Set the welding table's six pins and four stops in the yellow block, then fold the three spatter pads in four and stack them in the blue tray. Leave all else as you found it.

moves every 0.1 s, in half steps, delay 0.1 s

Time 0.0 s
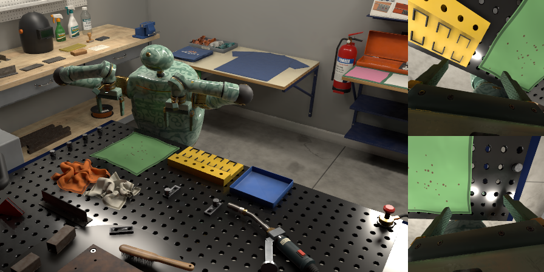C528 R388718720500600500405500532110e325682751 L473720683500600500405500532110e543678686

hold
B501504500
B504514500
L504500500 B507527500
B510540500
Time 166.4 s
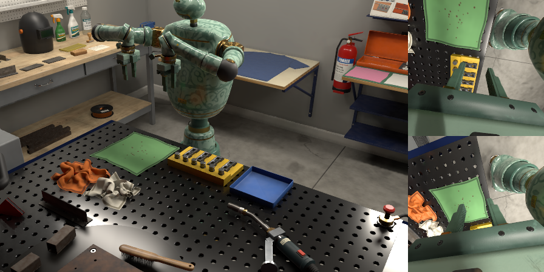C528 R410680740500600500560500580045e367640796 L461681702500600500560500580044e524646673

hold
hold
hold
hold
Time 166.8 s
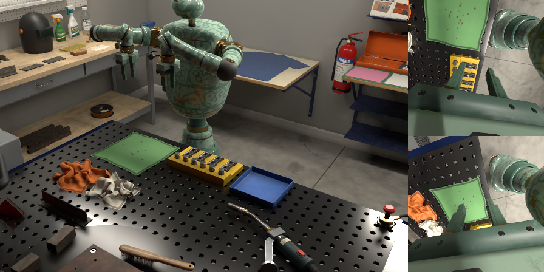C528 R410680740500600500559500581045e365640795 L461680702500600500559500580044e524646674

hold
hold
hold
hold
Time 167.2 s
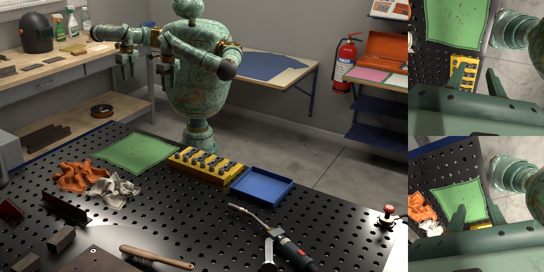C528 R409680740500600500559500581045e365640795 L461681702500600500559500580044e524646674

R500504500 L500504500e500496500
R500514500e498506501 L500514500e506490499
R500524500e497512499 L500524500e508494498
R500534500e495524499 L500534500e507506496
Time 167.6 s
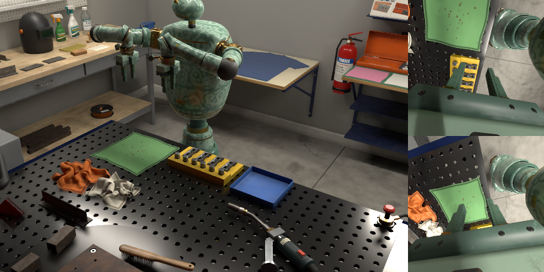C528 R409682739500600500559500581045e365640795 L461683702500600500559500580044e525645674

R500544500e493534497 L500542500e505516492
R500552500e492542495 L500552500502500499500e500526493
R500556500502500499500e491546493 L500556500e501530490
R500552500e491546493 L500552500e499534491
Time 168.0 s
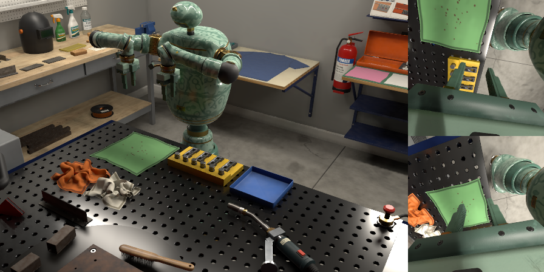C528 R409693739500600501559499581045e363647794 L460693702500600500559499580044e525649673

R500538500e492538495 L500538500e499528491
R501534502e492536495 L501534502e498526492
R501538502e491538493 L501538502e498528492
R500544500e490542492 L500544500e497534490
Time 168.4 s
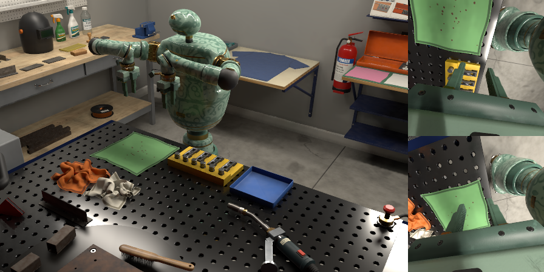C528 R409702739501600501559499581045e361656793 L460702702500600500560500580044e525655671

R500546500e490546492 L500546500e497536488
R500542500e490544492 L500542500e496534489
R501540502e490542492 L501540502e497532490
R501534502e490536492 L501536502e497528490
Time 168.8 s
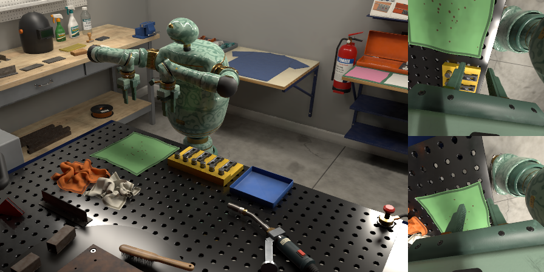C528 R409712739501600501559499581045e359665791 L460712702500600500559500580044e524663669

R501540502e490540492 L502540499e497532490
R500536500e490538492 L500536500e497530490
R502532499e492534491 L501532502e495526491
R501530502e492532491 L501530502e495524491
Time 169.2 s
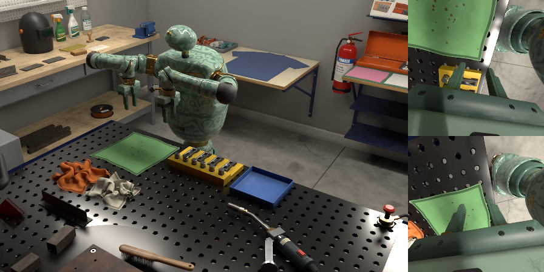C528 R409720739501600501559499581045e357674789 L460720702500600501559500580044e524669667

R501538502e489540490 L501538502e494530490
R501542502e488544488 L501542502e494532490
R500540500e488542488 L500540500e494530490
R501538502e488540488 L503538501e494530490
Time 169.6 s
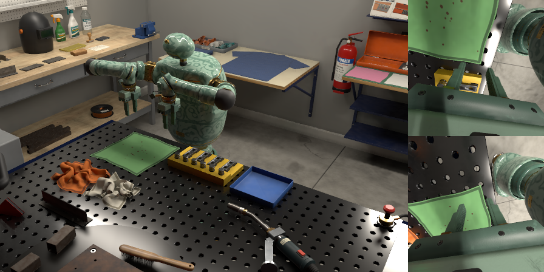C528 R409728739500600501559499581045e355682787 L460728702500600500560500580044e523675665

R504534502e489540486 L504534502e496528489
R503526501e492532486 L501526502e495520491
R501514502498500501500e494518494 L501514502498500501500
Re497506499
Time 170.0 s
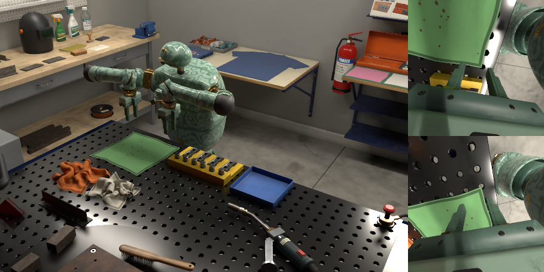C528 R409735739500600501559499581045e353690784 L460735702500600500560500580044e522681663

R502500503 L502500503
hold
hold
hold
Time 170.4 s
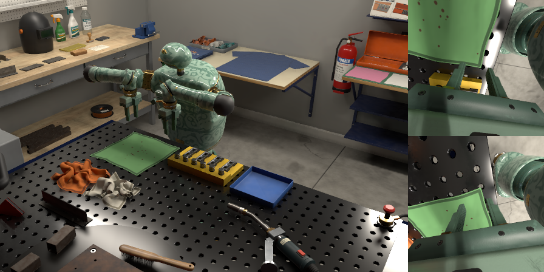C528 R409735740500600500559500581045e353691784 L461735702500600500560501580044e521681663

R504510500500498500487 L504510500500498500488
R507522496 L506522499
R509532492500498500500 L510534497500496500500
R511540491500496500500 L511540496500496500500
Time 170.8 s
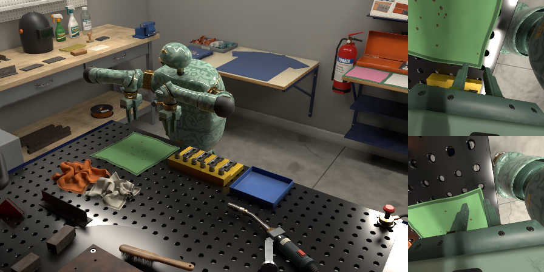C528 R410738739500600500558500581032e353692783 L461738702500600500559500581032e522683663

R511544491500494500500 L511544496502496499500
R511544491 L510546497502496499500
R507544496499498498500 L508546498
R504542500 L504542500
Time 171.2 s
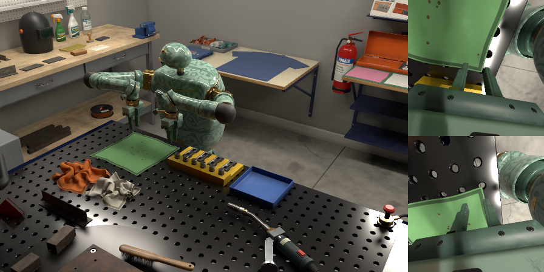C528 R412747737500600501556500583032e354697779 L464748701500600501556499583032e523689661

R501536502 L503536501
R503528501 L500528500
R501516502 L500514500
L501504502
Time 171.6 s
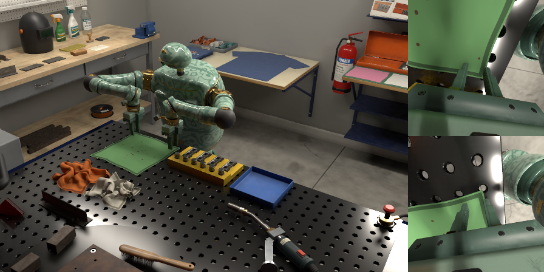C528 R413755737501600500556499583032e353702779 L464755701500600501556499583032e523695660

hold
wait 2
R500500500 L500500500
R500502500 L500502500
R500504500 L501504502
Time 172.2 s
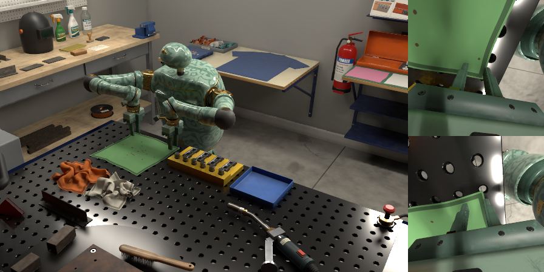C528 R413755737501600500556500583032e353702779 L464756701500600501556499583032e523695659

R501506502 L501504502
R501504502 L501504502
R501504502500500500495 L501504502500500500495
L500506500
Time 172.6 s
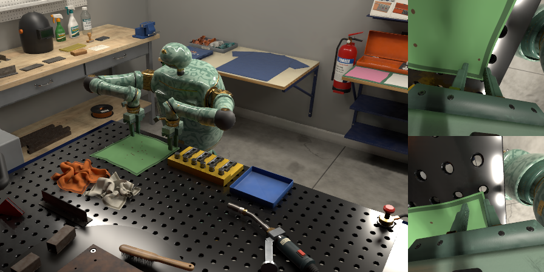C528 R413756737501600500556500583028e353703779 L464757701500600500556499583030e523696659

R501504502 L500506500
L500504500500500500497
hold
hold
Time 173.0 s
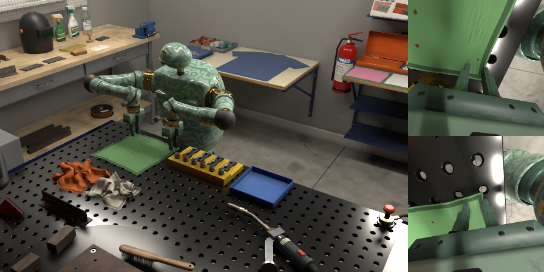C528 R413756737500600500556500583027e353703779 L464757701500600500556500583025e523696659

R501504502500500500494 L501504502500500500497
hold
hold
hold
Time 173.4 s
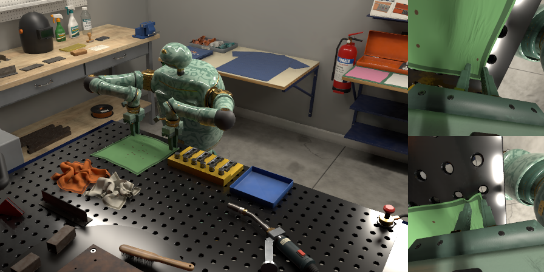C528 R413756737500600499556500583021e353703779 L464757701500600500556500583022e523696659

R500504500502500499495 L500504500500500500494
hold
R501504502500500500494 L500502500500500500494
L500504500
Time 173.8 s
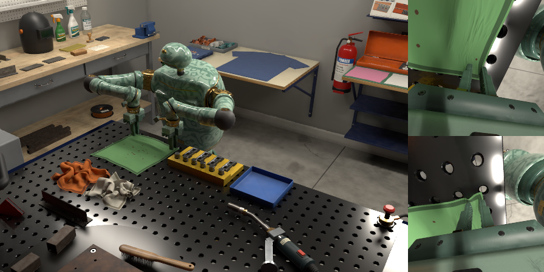C528 R413756737500600500556500583011e353703779 L464757701500600500556500583011e523696659

R501504502500500500497 L500504500500498500497
hold
R500504500502500499495 L500504500500500500495
hold
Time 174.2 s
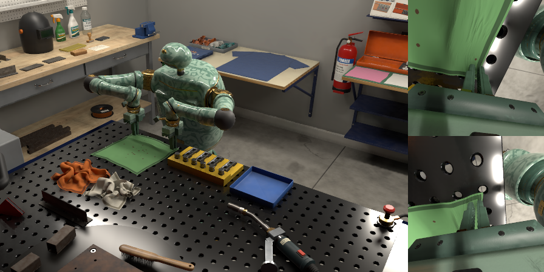C528 R413756737500600500556500583000e353703779 L464757701500600500556500583000e523696659

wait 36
L500506500
hold
L500504500
hold
hold
hold
hold
hold
hold
hold
hold
hold
hold
hold
hold
hold
R500494500 L500494500
R500484500500500500540 L500482500500500500540
R497468495498500501540 L498466497500500500540
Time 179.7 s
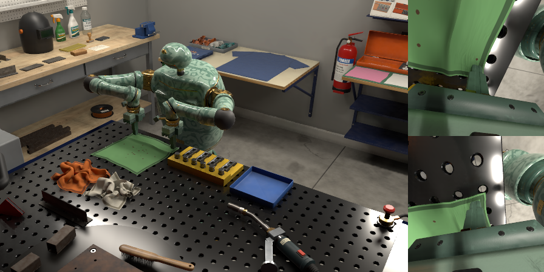C528 R413755737501600500556499583001e353703779 L464756701500600500556500583000e523696659

R492460491498498501540 L494460490500500500540
R480472475501500502530 L481472472500500500530
R470488457 L470488457
R465498449 L466498451
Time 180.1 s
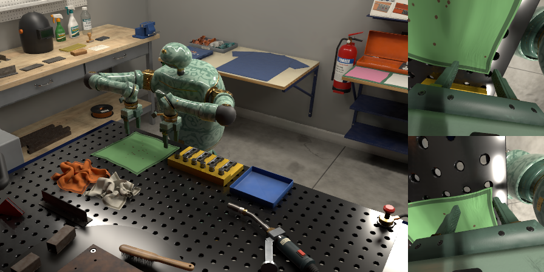C528 R410749733500600500556500583070e353698779 L461749697500600500556500583070e523692660

R465500449 L465498449
R466500451 L465498449
R466500451 L465498449
R465500449 L465500449
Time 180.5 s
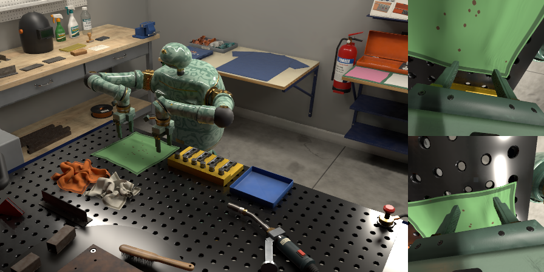C528 R402749721500600501556499583070e355697777 L453749685501600501556499583070e521693660

R465502453 L465502453
R474514464 L473514463
R483526475 L483526475
R493530488 L492530486
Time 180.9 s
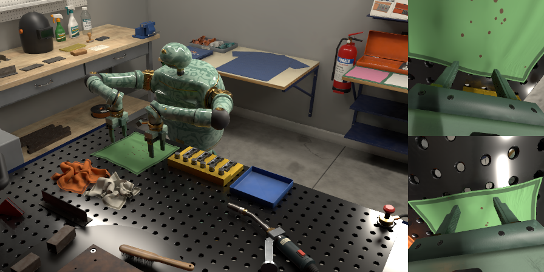C528 R396751712500600501556499583070e356697774 L447752676501600501556499583070e517696660

R498524497 L498526497
R501514502
L501504502
hold
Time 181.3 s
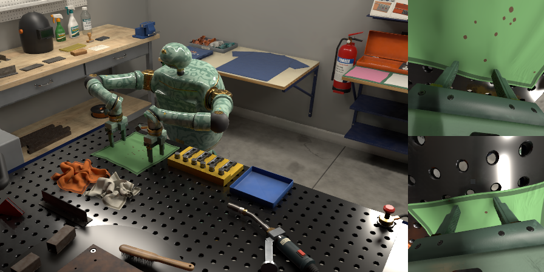C528 R395755711500600500556500583070e356700773 L446756675501600500556500583070e516699659

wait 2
R501502502 L501502502
R501504502 L501504502
R500506500 L501506502
R500508500500498500490 L500506500500500500490
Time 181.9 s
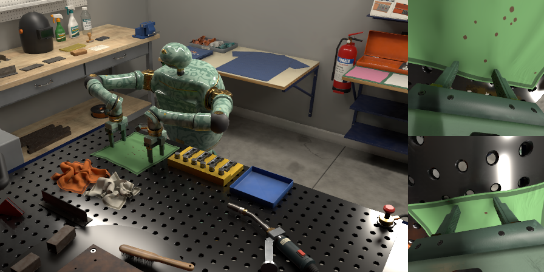C528 R395756711500600500556500583070e356700773 L446757675500600500556500583070e516700659

L500504500
R500506500500500500500
L500506500
hold
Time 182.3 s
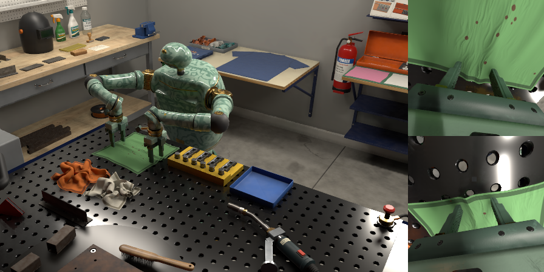C528 R395756711500600500556500583060e356700773 L446757675500600500556500583060e516700659

hold
R500508500
hold
R500506500
L500508500
hold
L500506500
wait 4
R500508500
hold
R500506500
hold
L500508500
hold
R500508500 L500506500
hold
hold
R500506500
L500508500
hold
L500506500
R500508500
hold
hold
R500506500 L500508500
hold
hold
R500508500 L500506500
hold
hold
R500506500
L500508500
hold
R500508500
L500506500
hold
hold
R500506500
L500508500
hold
hold
R500508500 L500506500
R500508500500500500490 L500506500500500500490
hold
hold
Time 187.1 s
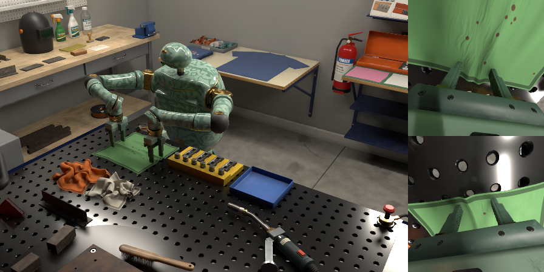C528 R395756711500600500556500583050e356700773 L446757675500600500556500583050e516700659

R500506500 L501508502
hold
hold
R500508500 L500506500
hold
hold
R500506500
L500508500
hold
R500508500
L500506500
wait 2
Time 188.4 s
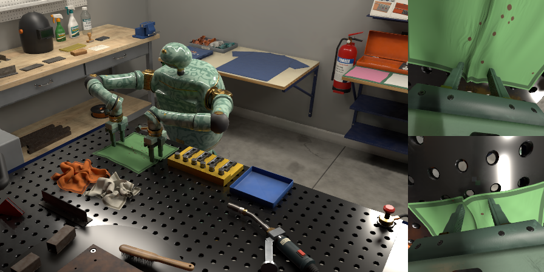C528 R395756711500600500556500583050e356700773 L446757675500600500556500583050e516700659

R500506500
L500508500
hold
R500508500
L500506500
hold
hold
R500506500
L500508500
hold
R500508500
L500506500
hold
hold
hold
R500506500 L500508500
hold
hold
R500508500 L500506500
hold
hold
hold
R500506500 L500508500
hold
hold
R500508500 L500506500
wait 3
R500506500 L500508500
hold
R500508500
L500506500
hold
R500506500500500500490 L500506500500500500490
hold
L501508502
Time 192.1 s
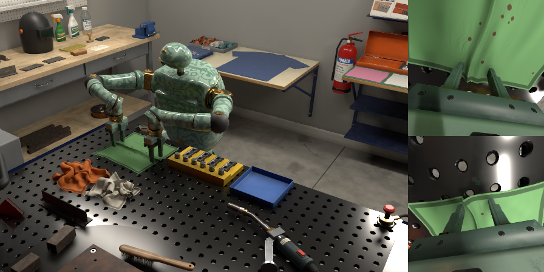C528 R395756711500600500556500583040e356700773 L446757675500600500556500583041e516700659

R500508500
L500506500
hold
hold
L500508500
R498506501
hold
R500508500 L500506500
hold
hold
hold
R500506500 L500508500
hold
hold
R500508500 L500506500
hold
hold
hold
L500508500
R500506500
hold
L500506500
R500508500
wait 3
R500506500 L500508500
hold
R500508500
L500506500
hold
hold
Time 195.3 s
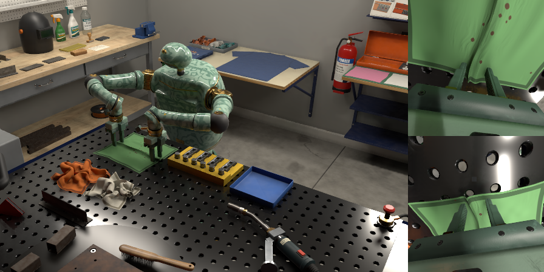C528 R395756711500600500556500583040e356700773 L446757675500600500556500583040e516700659

R500506500
L500508500
hold
R500508500
L500506500
hold
hold
hold
R500506500 L500508500
hold
hold
R500508500 L500506500
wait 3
R500506500500500500490 L500508500501500502490
hold
hold
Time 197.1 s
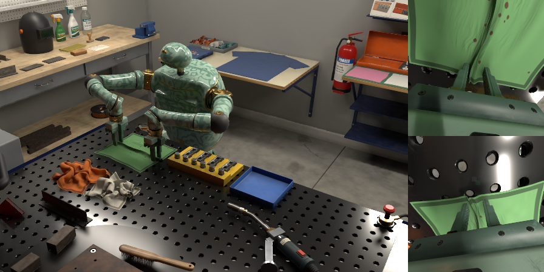C528 R395756712500600500556500583030e356700773 L446757675500600500556500583030e516700659

R500508500
L500506500
hold
hold
L501508502
hold
R500506500
L500506500
hold
R500508500
L500508500
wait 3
L500506500
R499506498
hold
R500508500
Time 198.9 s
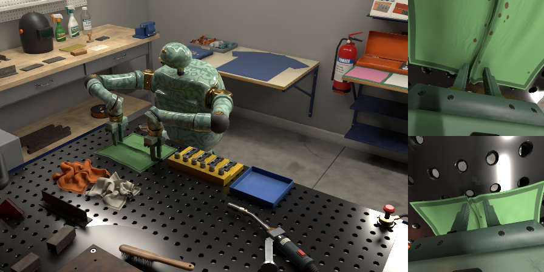C528 R395756711500600500556500583030e356700773 L446757675500600500556500583030e516700659

L500508500
hold
hold
L500506500
R500506500
hold
R500508500 L502508499
hold
L500506500
hold
L500508500
R498506501
hold
R500508500
hold
L502506499
hold
R500506500
L500508500
hold
R500508500
L500506500
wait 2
L500508500
R500506500
hold
L500506500
R500508500
R500508500500500500490 L500506500500500500490
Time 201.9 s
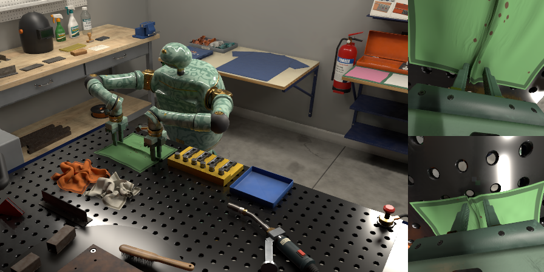C528 R395756711500600500556500583030e356700773 L446757675500600500556500583030e516700659

L500508500
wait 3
L500506500
R500506500
hold
hold
R500508500 L500508500
hold
hold
L500506500
